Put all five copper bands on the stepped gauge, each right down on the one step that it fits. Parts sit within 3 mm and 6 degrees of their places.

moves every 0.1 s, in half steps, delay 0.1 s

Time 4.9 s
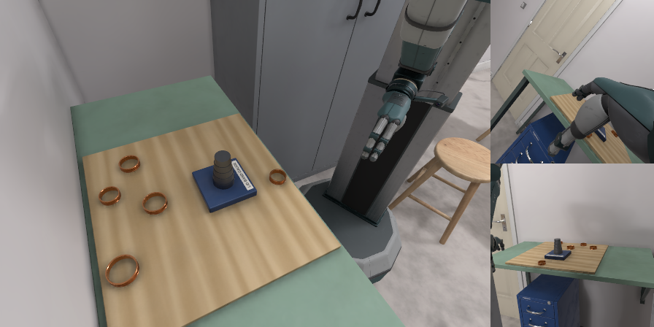C546 R581612369474588460444453432096t515488623i521606624m504606625e570516362

hold
B505500500
B517500500
B532500500
B545500500
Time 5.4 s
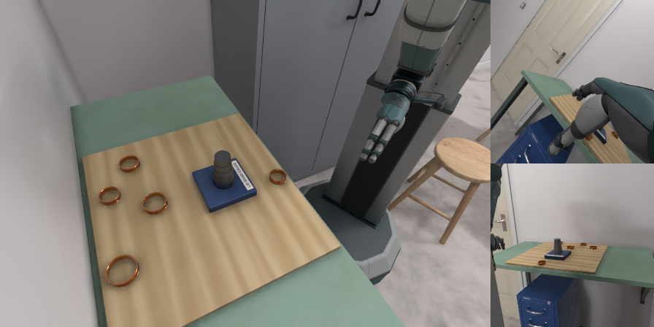C546 R578612366474588460444452432096t515488623i521606624m504606625e568516360

B553500499
B553500499
B548500500
B537500500
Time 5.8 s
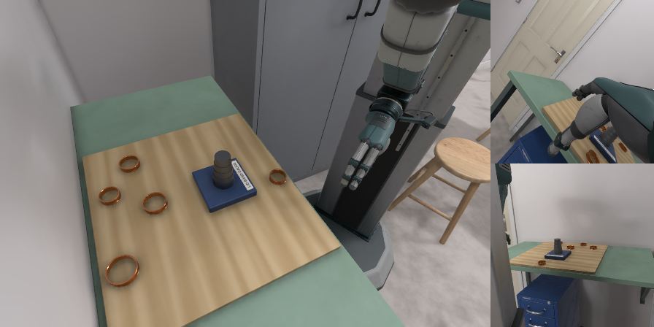C546 R564612348474588460444453432096t515488623i521606624m504606625e555516343

B522500500
hold
hold
hold
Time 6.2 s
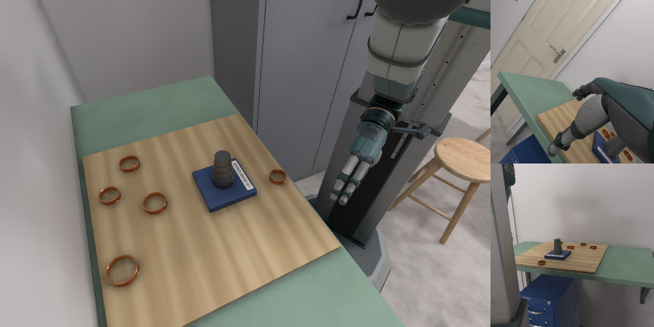C546 R559612342475588460444453432096t515488623i521606624m504606625e548516334

hold
hold
R477496493500506500500t500509501i500491501m500491500
R452492486500512498500t500512501i500488501m500488500
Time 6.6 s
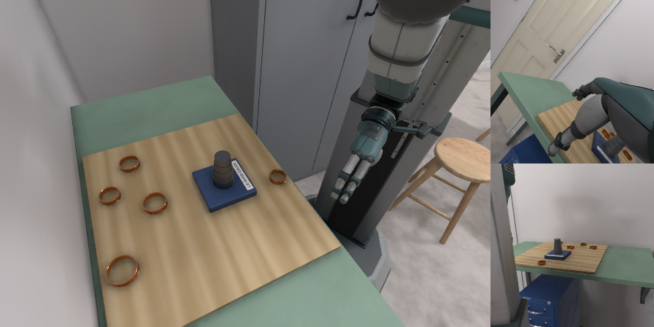C546 R558612342474588460444453432096t515488623i521605624m504606625e548516335

R429494477499518494500t500512501i500486501m500488500
R412496471500520492500t500511500i500490500m500488500
R406496471498522489500t500510501i500495501m500497500
R406496473497522485500t500504500i500498500m500496500
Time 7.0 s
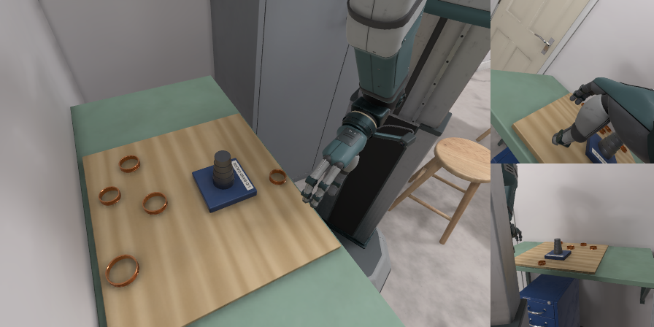C546 R542611336473589464433456441072t515503624i521589626m504591625e540504339

R406498473498522483500t500510500i500495500m500497500
R404498473498522483500t501522498i500486499m500491499
R404498473498520483500t500503500i500499500m500498500
R404500473497518485500t500492500i500504500
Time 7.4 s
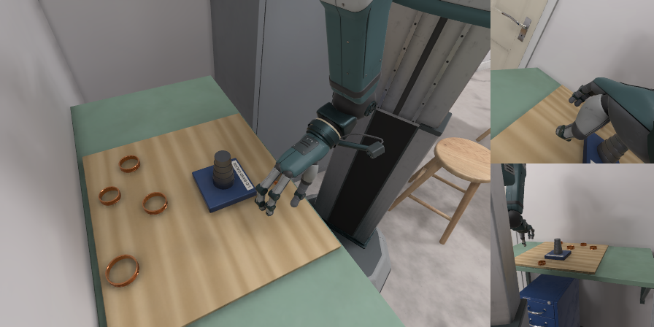C546 R521611330479592466419464454049t516519624i521580626m504585625e533491346

R406502473497516487500
R406502473498514489500
R406502473500512492500
R406504473502510490500
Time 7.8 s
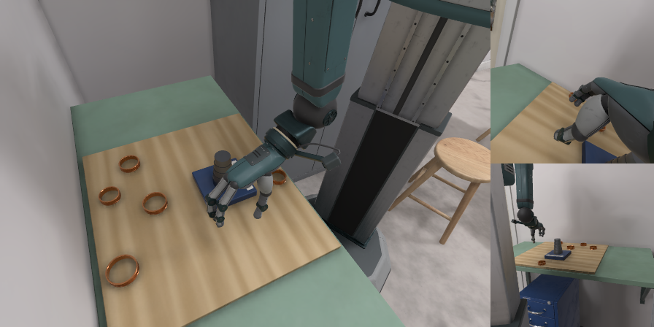C546 R501611323484593466411472465065t515507625i521587626m504587625e530484351

R406506473505508489500
R406508473507508487500
R406510473507508487500
R406512473506508485500
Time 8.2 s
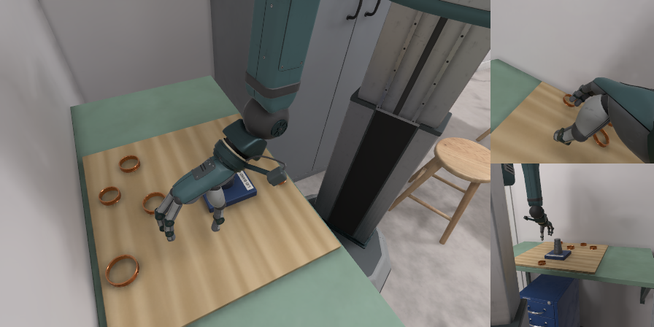C546 R480613317491595471406481470066t515506625i521587626m504587625e527483355

R406516473506510483500
R407520476506510485500
R421526479503508488500
R436530483501506494500
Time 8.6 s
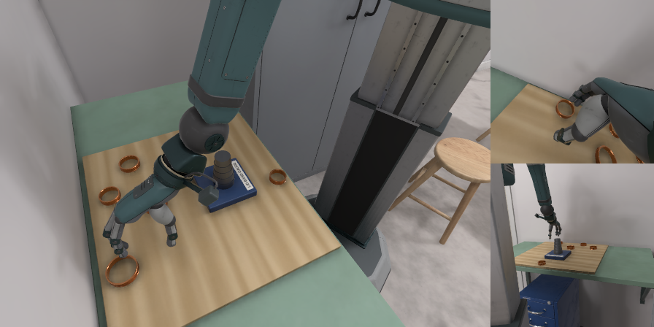C546 R460617311501597475403494476066t515506625i521587626m504587625e525491357

R459528490500502498500
R480522497
R492512500
hold
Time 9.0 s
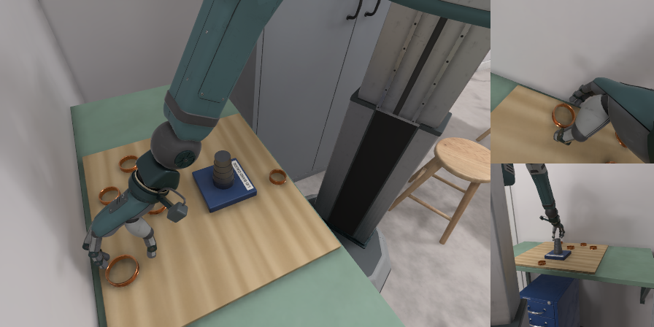C546 R453623309502597475403497477066t515506625i521587626m504587625e524502358

hold
R500500500500500500500
hold
R498502500
R489512495
R481524491
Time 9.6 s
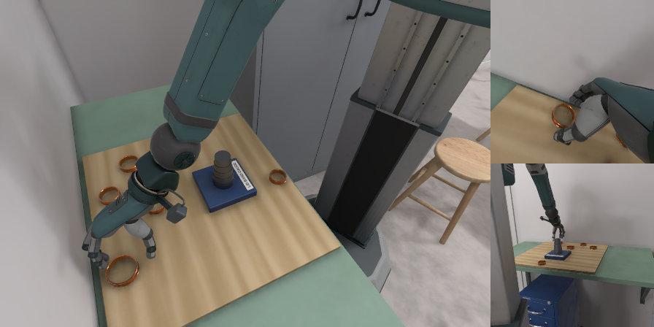C546 R453623309502597475403496477066t515506625i521587626m504587625e524504358

R483534492
R487534495t500505500i500496500m500494500
R492528498t500511500i500490500m500489500
R498520500m500495500
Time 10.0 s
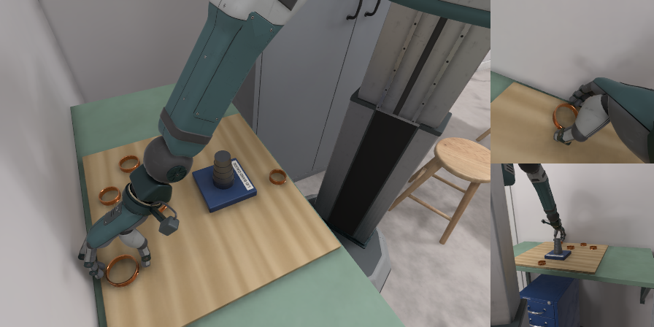C546 R449630307502597476403497477064t515507625i521586626m504586625e525514359

Rt500503500i500496500m500495500
Rm500499500
Rt500504499i500498499
Rt500505499
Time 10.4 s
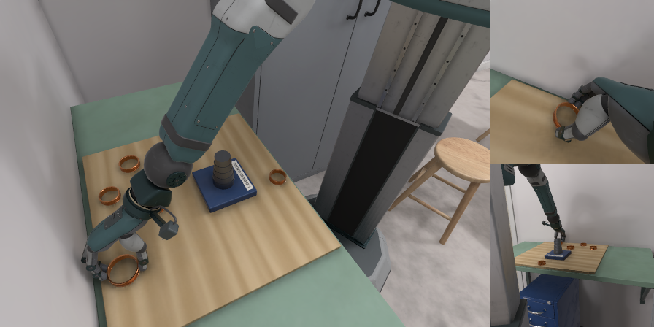C546 R449632307502597475403496478054t515511624i521580625m504580625e526518360

R502504500t500506500i500497500m500498500
Rt500506500i500497500
R502500500
R505484505
R510462511498502501500
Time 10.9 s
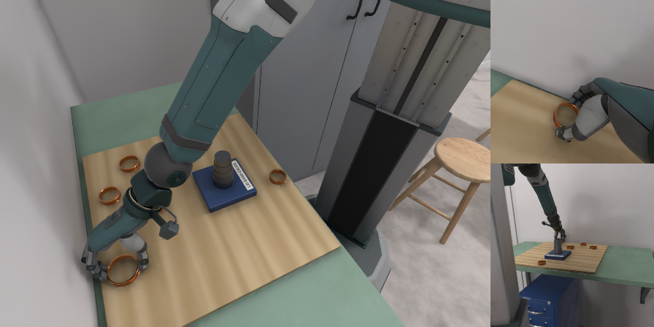C546 R449632307502597475403496477053t515512624i521580626m504580625e526518360

R521442525497504505500
R537432544494504507500
R549434555493506511500
R555440562493506511500
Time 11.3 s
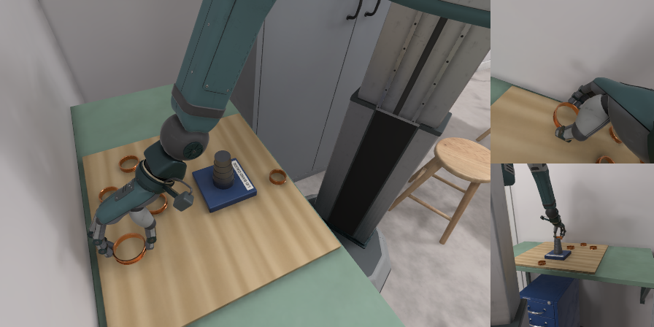C546 R454619314496596472402491481053t515512624i521580626m504580625e523499360

R558448567494508509500
R560456568495510505500
R561462570497510497500
R561466572500512492500
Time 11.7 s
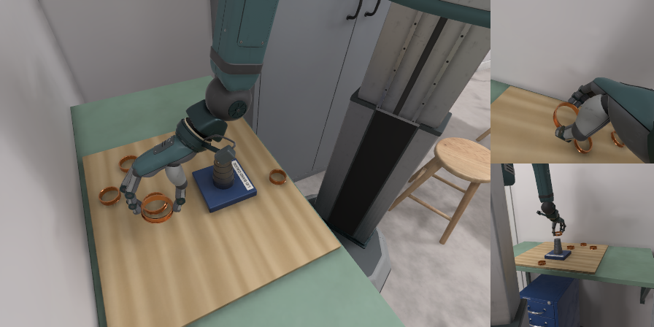C546 R467608329489594468402484487053t515512624i521580626m504580625e523481364

R561470574501512488500
R561476574503512486500
R562482576507508487500
R562488576508506492500
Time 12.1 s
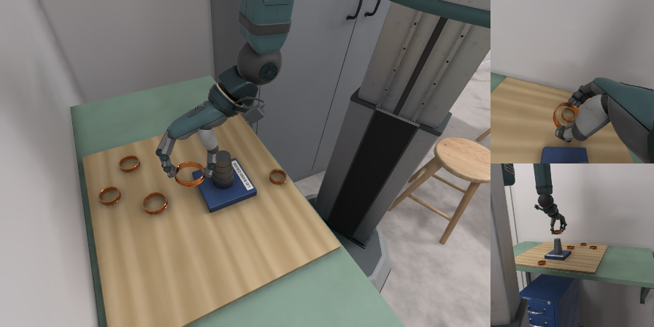C546 R480601345494595469400492496053t515512624i521580626m504580625e524469370

R554496566505506495500
R545504554503506497500
R530508536503504497500
R517510523502502499500
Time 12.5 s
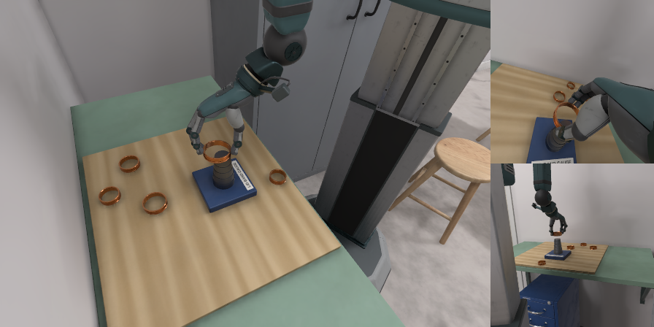C546 R492601359496596473400496500053t515512624i521580626m504580625e523464376

R508508510500502500500
hold
hold
hold
hold
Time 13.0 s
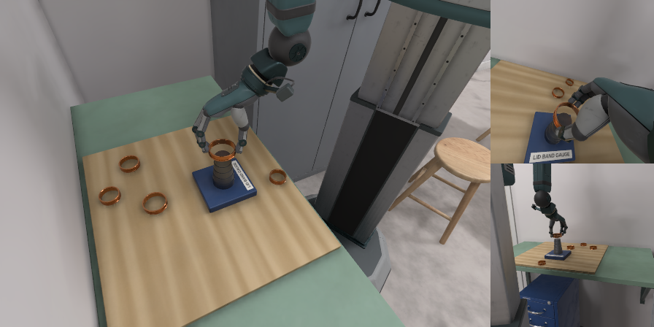C546 R493602360496596473400496501053t515512624i521580626m504580625e522465377

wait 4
R500516500504496499500
R500534500508492500500
R499546498506494501500
R499552498
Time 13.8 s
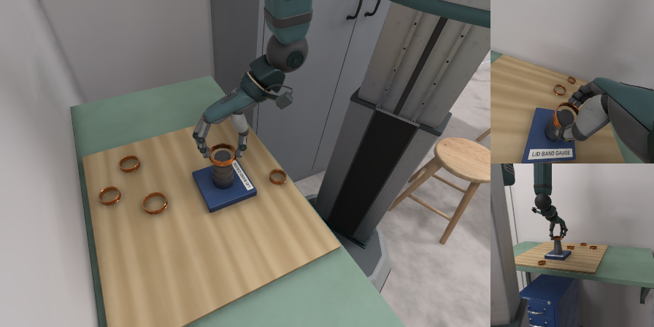C546 R493607360497597477400496497053t515512624i521580626m504580625e521469377

R500554500
R501550502500500500500
R500542502
R500532500
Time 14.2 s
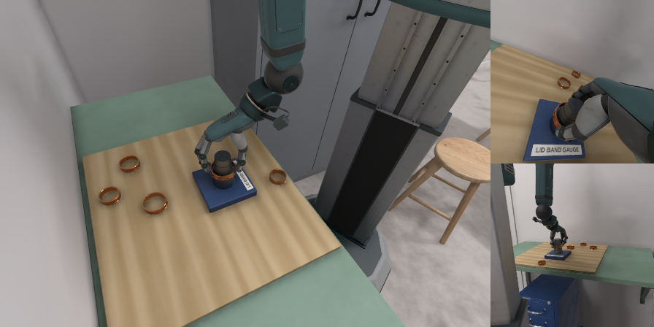C546 R493620360497597477400496497053t515512624i521580626m504580625e518482375

R500522500
R500514500
R500514500
R502516500
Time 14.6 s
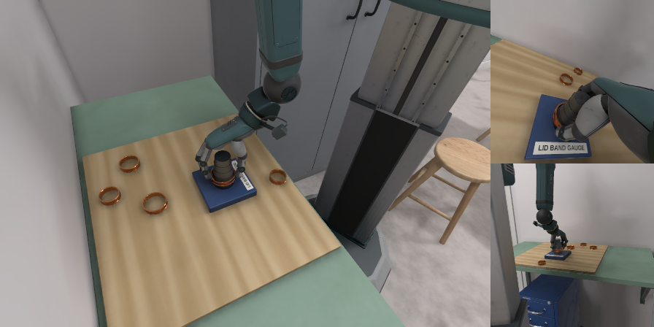C546 R493623360497597477400496497053t515512624i521580625m504580625e517486375

R500516500
R498514500t500504500
R500508502t500501500i500499500m500499500
Rt500499500i500501500m500501500
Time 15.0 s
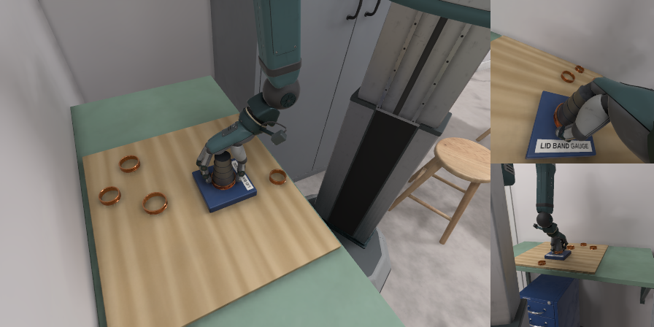C546 R493627360497597477400496497052t515512625i521580625m504579625e517489375

R500500500t500497500i500504500m500504500
Rt500495500i500506500m500506500
Rt500493500i500507500m500508500
Rt500496500
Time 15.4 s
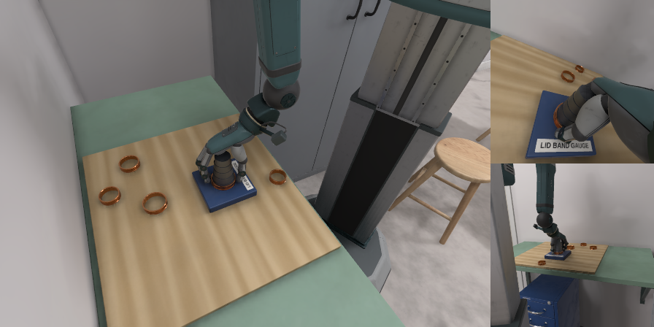C546 R493627360497597477400496497061t515508625i521585626m504584626e517490375

Ri500502500m500503500
hold
hold
R500476500
R500448500498502500500
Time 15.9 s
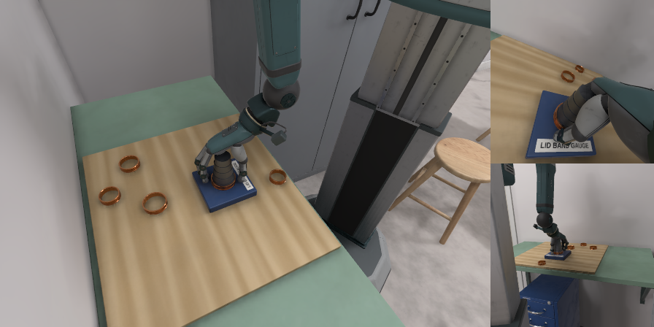C546 R493626360497597477400496497067t515505625i521588626m504588626e517490375

R498422500496504499500
R494408499494506501500
R482406496493508503500
R467414490493508503500
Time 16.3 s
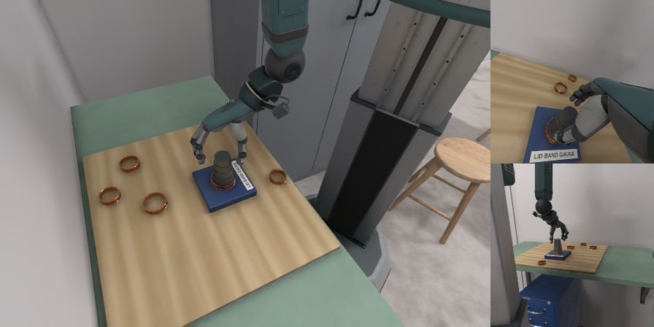C546 R491606360495596473400495501067t515505625i521588626m504588626e521469377

R443446480495504503500
R423484471499498504500
R413522467503496505500
R417548470504494501500
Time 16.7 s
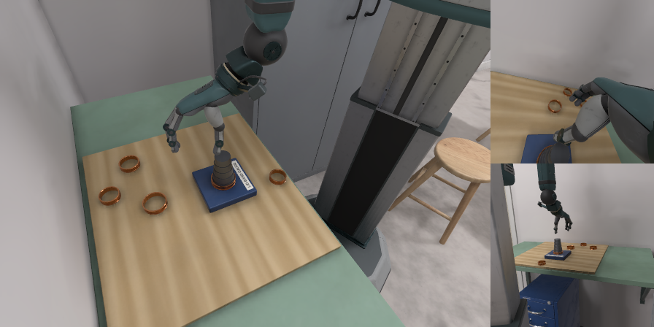C546 R478600355492596471400493502067t515505625i521588626m504588626e523464377

R426566476505494497500
R435572478505496495500
R448572484505498497500
R463564489502498499500
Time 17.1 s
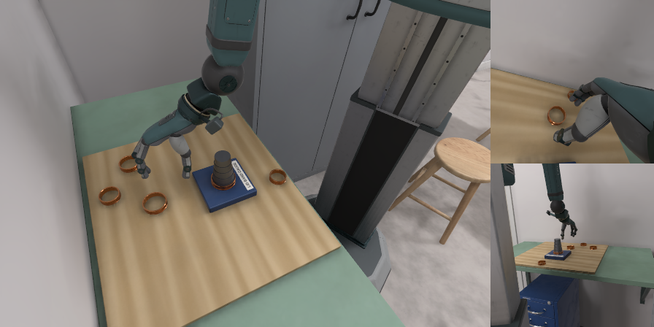C546 R463614350496597475400495498067t515505625i521588626m504588626e518479375

R479548495
R488530497500500500500
hold
R500504502
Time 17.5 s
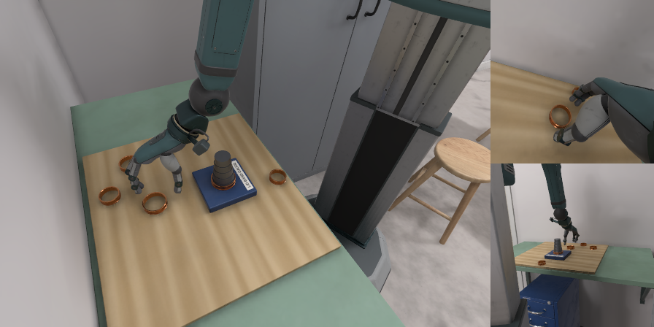C546 R458623348497597476400496498067t515505625i521588626m504588626e517491375

hold
hold
R491512494
R484524488500498500500
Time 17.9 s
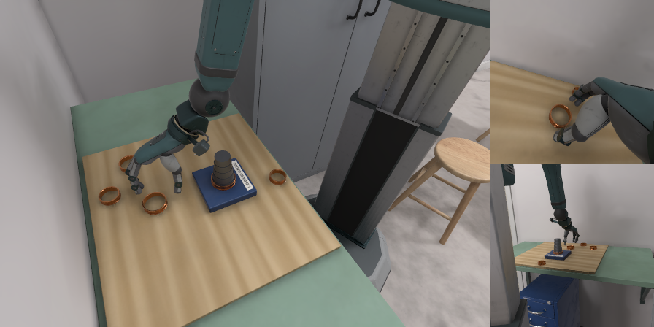C546 R457624348497597476400496498067t515505625i521588626m504588626e517493375

R486532489
R490534491t500505500i500494500m500494500
R495528497t500512500i500488500m500488500
R500518500m500488500
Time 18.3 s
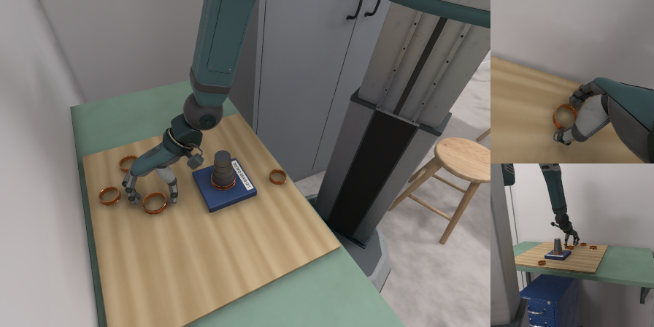C546 R455631346497597476400496497062t515507625i521585626m504585626e517499374

Rt500510500i500495500m500495500
R502504500t500499500
Rt500503499i499496499m500499499
hold
Rt500505500i500495500m500498500
Rt500505500
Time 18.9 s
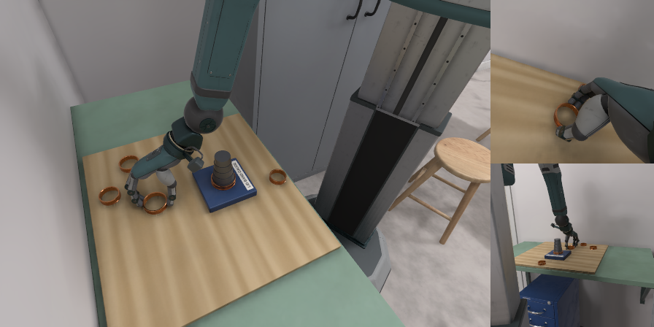C546 R455632346497597476400496497050t515513624i521578625m504578625e517501374

R502500500
R504482501
R509460504500500502500
R522436509496502507500
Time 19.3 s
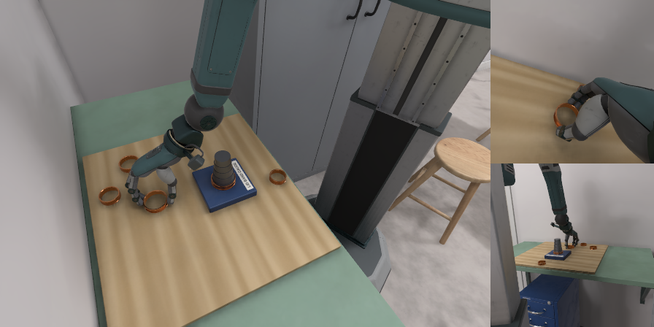C546 R455629346497597476400496497049t515513624i522578626m504578626e517500374

R538424513493504511500
R551426518492506508500
R560432523493506504500
R568440524496506499500
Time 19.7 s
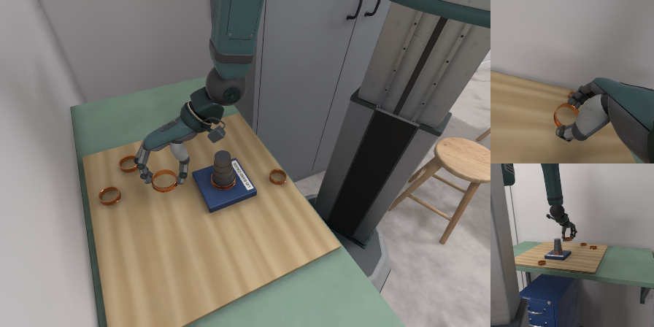C546 R464613350489595471401489501049t515513624i522578626m504578626e518484375

R572448527499504494500
R576456528502502490500
R577466529504498491500
R574482526506496493500
